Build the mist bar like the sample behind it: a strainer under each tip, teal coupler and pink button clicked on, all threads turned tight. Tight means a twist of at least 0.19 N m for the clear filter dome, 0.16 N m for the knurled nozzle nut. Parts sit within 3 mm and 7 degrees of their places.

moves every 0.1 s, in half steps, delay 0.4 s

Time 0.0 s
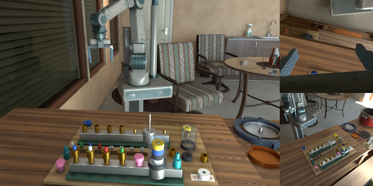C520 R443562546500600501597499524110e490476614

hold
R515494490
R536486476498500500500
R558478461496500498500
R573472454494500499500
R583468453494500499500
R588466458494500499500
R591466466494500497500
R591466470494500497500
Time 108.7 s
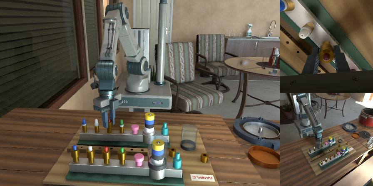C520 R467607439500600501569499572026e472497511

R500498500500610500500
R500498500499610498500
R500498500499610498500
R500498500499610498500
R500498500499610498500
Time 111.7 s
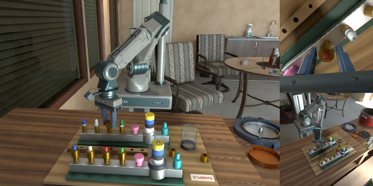C520 R467606439500600500421500561036e518508499

R500498500500394500500
R499498498500392500500
R500500500500392500500
R500500500500390500500
R500500500500390500500
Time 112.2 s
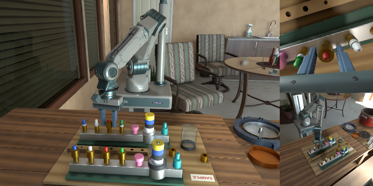C520 R467607439500600500401500516036e513505501

R499498498500390500500
R500498500500390500500
R500498500500392500500
R501500502500392500500
R500500500500390500500
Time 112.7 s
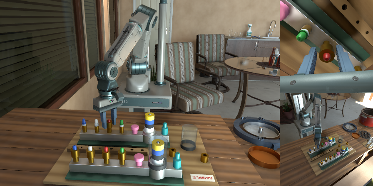C520 R467607439500600500435500424036e503500503

R500500500500390500500
R500500500500390500500
R500500500500392500500
R500498500500392500500
R500498500500390500500
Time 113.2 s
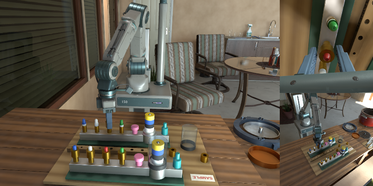C520 R467607439500600500532500405036e494497506

R500500500501390502500
R500502500501392502500
R500500500500392500500
R498500501500390500500
R498500501500390500500
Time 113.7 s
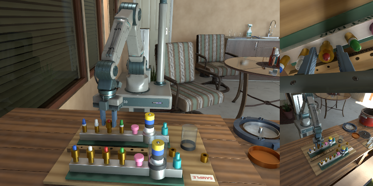C520 R467606439500600500598500478036e485496508

R500500500500390500500
R500500500500390500500
R500500500501392502500
R500500500501392502500
R500500500500390500500
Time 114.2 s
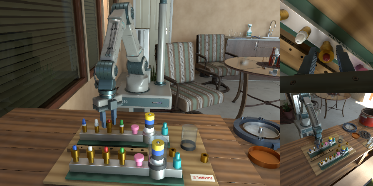C520 R467607439500600500561500579036e475496510

R500500500500390500500
R500500500500392500500
R500500500500392500500
R500500500500390500500
R500502500500390500500
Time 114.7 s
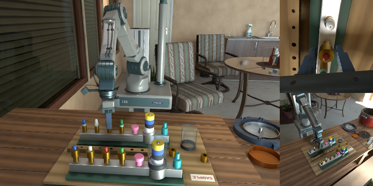C520 R467607439500600500474500596036e468498512

R500502500500404500500
R500500500500426500500e460518505
R500500500500452500500e463518506
R498500501500478500500
hold
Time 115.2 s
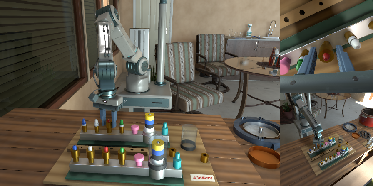C520 R467607439500600500404500527036e458501513

hold
R500500500500502500481
hold
hold
hold
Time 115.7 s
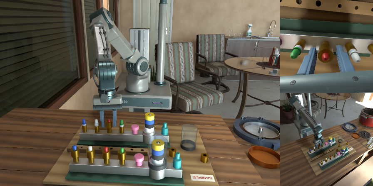C520 R467607439500600500401500488036e452504514

R499500498500516500500e492504502
R499500498500544500500e494502501
R499500498500574500500
R499500498500596500500
R500500500498606501500
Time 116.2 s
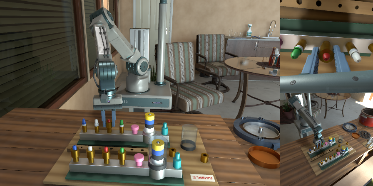C520 R467607439500600500401500489027e452504514

R500498500498610501500
R500498500499610498500
R498498501499610498500
R498498501499610498500
R498498501497610499500
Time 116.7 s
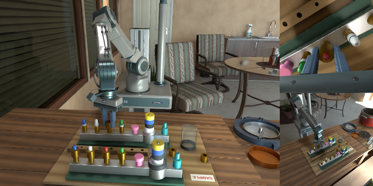C520 R467607439500600500417500555027e456502513

R498498501498610501500
R498498501500610500500
R498498501499610498500
R498498501498610501500
R499498503500610500500
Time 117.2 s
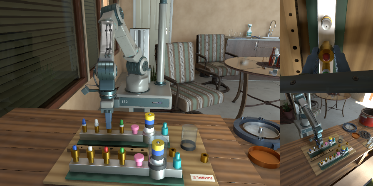C520 R467607439500600500505500600027e466498512

R499498503500610500500
R499498503500608500500
R499498503500608500500
R501498502500610500500
R501498502499610498500
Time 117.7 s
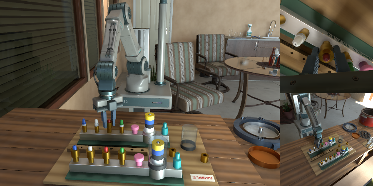C520 R467607439500600500588500547027e475497510

R501498502499610498500
R501498502499610498500
R501498502499608498500
R501498502499608498500
R501498502499610498500
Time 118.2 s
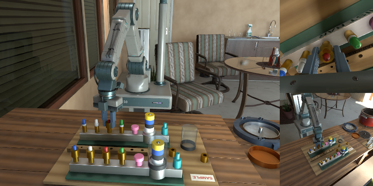C520 R467607439500600500586500449027e483496508

R501498502499610498500
R501498502499610498500
R501498502500610500500
R501498502500610500500
R500498500500608500500
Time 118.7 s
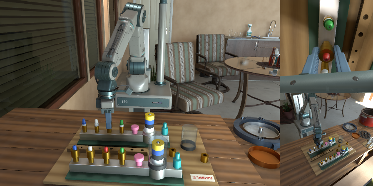C520 R467607439500600500501500400026e492497506

R500498500500608500500
R500498500500610500500
R500500500500610500500
R500500500500610500500
R500500500500598500500e541522488
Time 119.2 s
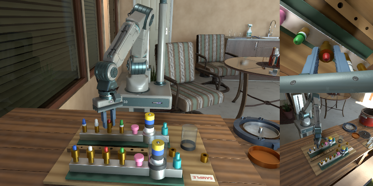C520 R467607439500600500415500448026e501500504

R501500502500574500500e551530486
R501500502500546500500e546532485
R501500502500520500500
hold
hold
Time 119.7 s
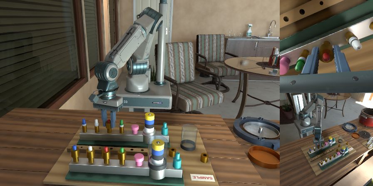C520 R467607439500600500410500543026e511504501

R500500500500500500510
hold
hold
hold
R498500501500494500500
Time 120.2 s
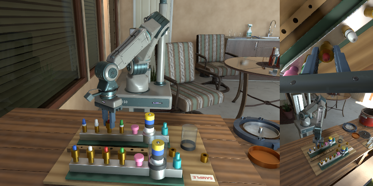C520 R467607439500600500421500561027e517508499

R498500501500470500500
R500500500500442500500
R500498500500416500500
R500498500500398500500
R500498500500392500500
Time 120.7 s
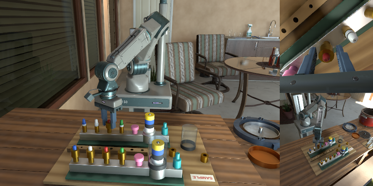C520 R467607439500600500418500558036e517508499

R500500500500390500500
R500500500500390500500
R500500500500390500500
R500498500500390500500
R498498501500392500500
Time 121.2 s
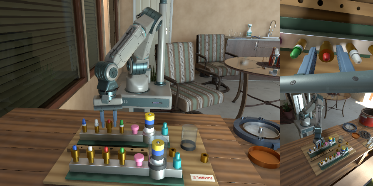C520 R467607439500600500403500476036e510504501

R500498500500392500500
R500500500500390500500
R500500500500390500500
R500500500500392500500
R500500500500392500500
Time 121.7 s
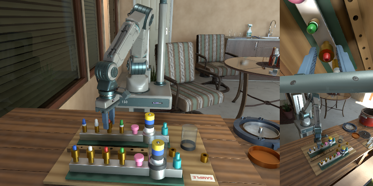C520 R467607439500600500471500404036e500499504

R500500500500390500500
R500498500500390500500
R500498500501390502500
R500500500501392502500
R500500500500392500500
